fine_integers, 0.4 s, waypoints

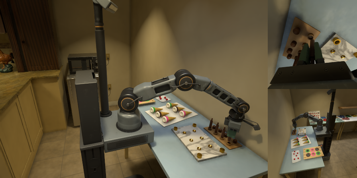R 615 -226 949, 1 0 -100, -76 -66 -1, 15. Base. Camera -158 -756 1522, 29 88 -37, 95 -31 1
61480,-22632,94937,-28546,13031,-92,1492,0,0,0

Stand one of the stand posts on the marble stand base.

47091,-24624,96467,-29248,11591,-38,0,3,0,4
